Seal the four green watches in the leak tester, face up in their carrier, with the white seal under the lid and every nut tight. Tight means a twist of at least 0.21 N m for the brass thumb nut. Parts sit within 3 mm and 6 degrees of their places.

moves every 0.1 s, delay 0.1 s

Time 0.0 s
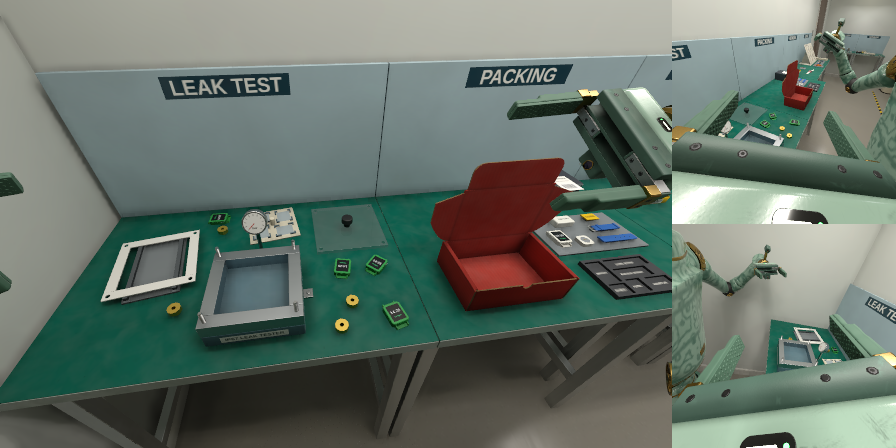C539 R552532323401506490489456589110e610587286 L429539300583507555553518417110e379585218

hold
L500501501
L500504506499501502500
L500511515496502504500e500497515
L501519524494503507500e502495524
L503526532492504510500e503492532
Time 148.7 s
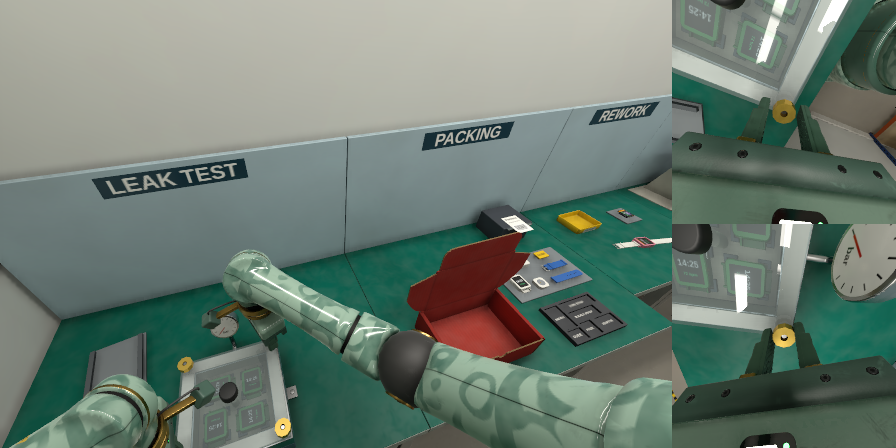C539 R463649332500600499441501580028e526598296 L436649279500600500557500418036e383590230

R501499499500496500500 L501499499500442500500
R500499500500473500500e506497508 L500499500500442500500e503505498
R500499501500453500500 L500500500499443500500
R501499501500444500500 L501500500499443500500
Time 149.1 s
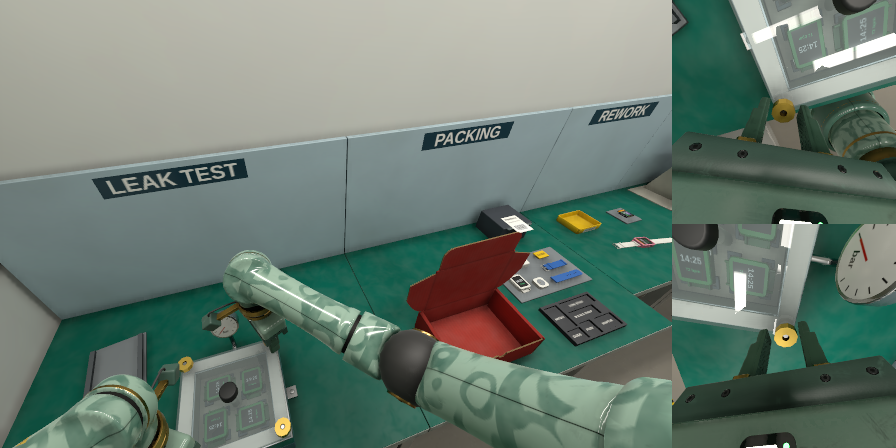C539 R463649332500600499427501568036e526598297 L436648279500600500599500488036e384591229

R501500500500443500500 L500499500500443501500
R500500499499443500500 L500499500500442501500e503504497
R500500499499442499500 L500500500500442500500
R500500500500442499500 L500500500500442500500
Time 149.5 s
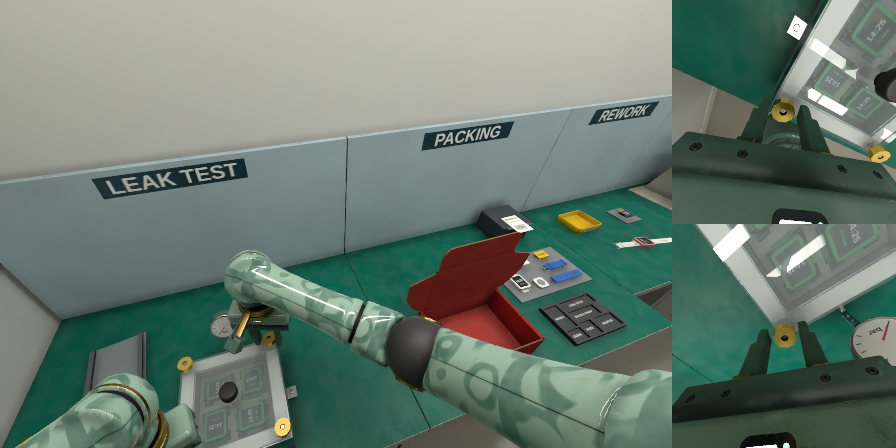C539 R463649332500600499400500492036e528596301 L436648279500600500576500565036e385592228

R500500500500442500500 L500500500500442501500
R501499500499443500500 L500500499500443501500e503504497
R501499500499443499500 L500500499500443500500
R500500499500443499500 L501499500500443500500
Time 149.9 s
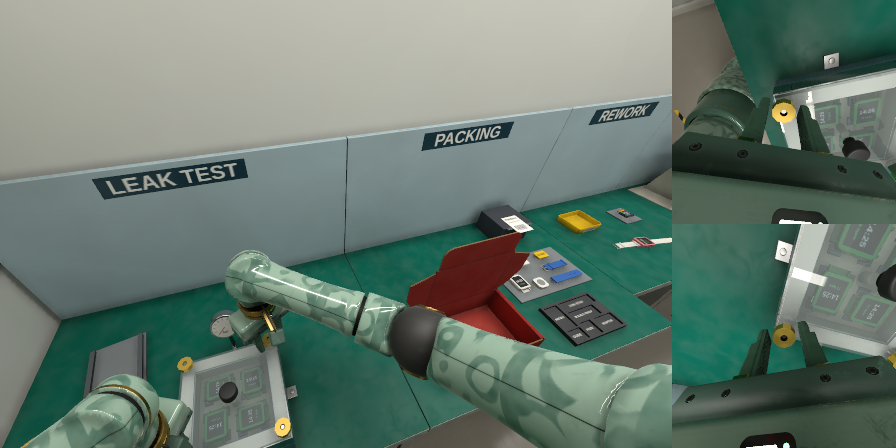C539 R463649332500600499439499421036e530594304 L436649279499600500503500600036e386594227

R500500499500442500500 L500499500500442500500
R500499500500442500500 L500500500500442500500e503505497
R501500500500442500500 L500500500500442500500
R500500500499442499500 L501499500500442500500
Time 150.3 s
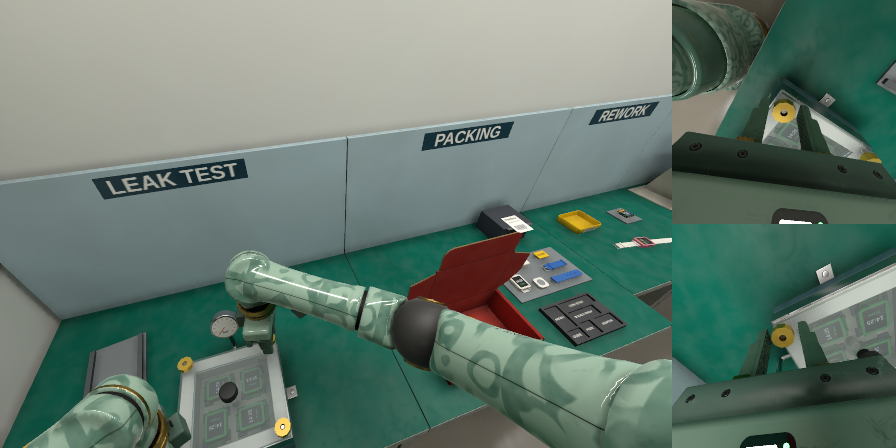C539 R463649332500600499518499402036e530592306 L436649279500600500427499569036e387595226

R500499500499443499500 L500499499500444500500
R500499500500442500500 L500500499500453500500e503504497
R501500500500442500500 L500500500500465500479
R500499500500442500500 L501500500500484500500
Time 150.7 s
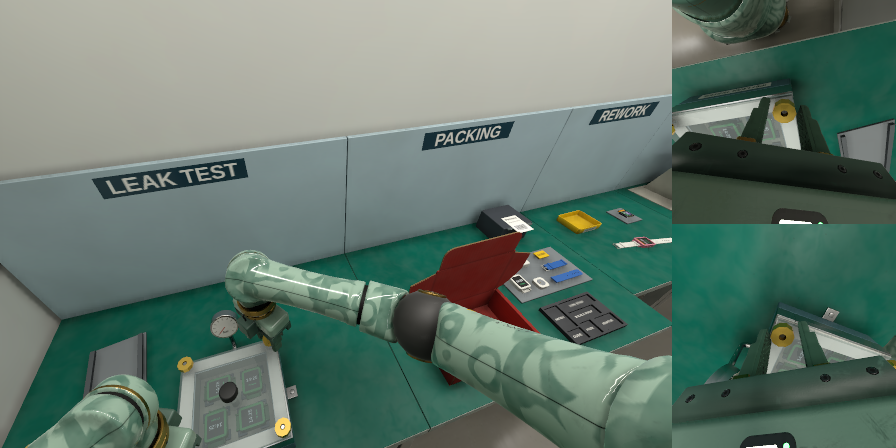C539 R463649332500600499585500448036e531590308 L436648279500600500400500503035e388596225

R500499500500442500500 L501500499500503500500
R500500499500442500500 L501500499500528500500
R501500499500443499500 L501500499500547500500
R501500500500443499500 L501500499500556500500
